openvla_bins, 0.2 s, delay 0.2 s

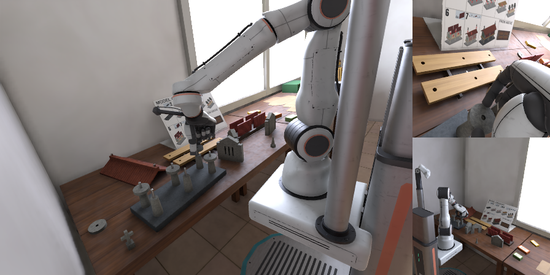R -37 52 813, 6 91 41, 19 -41 89, 25, tips 23 35 154, 24 98 156, 9 64 89, -14 61 79, -31 60 72. Base. Camera 1255, -13 -92 -38

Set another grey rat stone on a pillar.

129 132 130 128 128 128 18 128 128 128 128 128 128 128 128 128 128 128 128 128 128 128 128 128 128
